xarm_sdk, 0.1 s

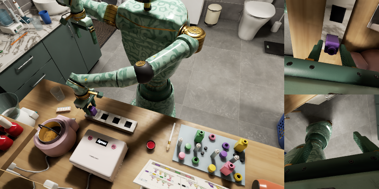R 289 -281 284, 0 0 -100, 0 -100 0, 110. L 549 -85 71, 0 1 -100, 98 20 1, 46. Base. Camera 792 431 805, -50 -36 -79, -54 84 -4
right.set_servo_cartesian([288.9, -281.5, 284.1, -180.0, 0.1, 0.0])
right.set_gripper_position(850)
left.set_servo_cartesian([549.4, -85.2, 71.4, 179.6, -0.3, 101.5])
left.set_gripper_position(355)
base.move(0.0, 0.0, 0.0)

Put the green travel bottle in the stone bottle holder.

right.set_servo_cartesian([288.9, -281.4, 284.1, -180.0, 0.1, 0.0])
left.set_servo_cartesian([549.4, -85.0, 91.1, 179.7, -0.4, 101.5])
base.move(0.2, -0.2, 0.0)
